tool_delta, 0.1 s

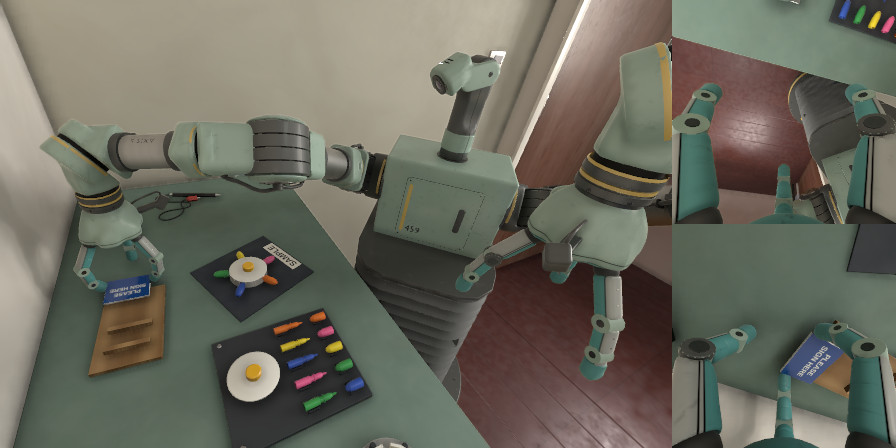R -349 449 445, -1 100 3, 38 3 -92, 76, tips 0 -44 147, 41 23 147, -41 24 147. L 264 269 259, 0 100 0, -95 0 33, 142, tips 0 82 147, 71 -41 147, -71 -41 147. Base. Camera 1324, 5 57 82, 100 -10 0

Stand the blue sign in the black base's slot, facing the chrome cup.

R517512457491502497485t500500500i491498499m509498499 L500516486497501504481t500488500i489506500m511506500 B500500500
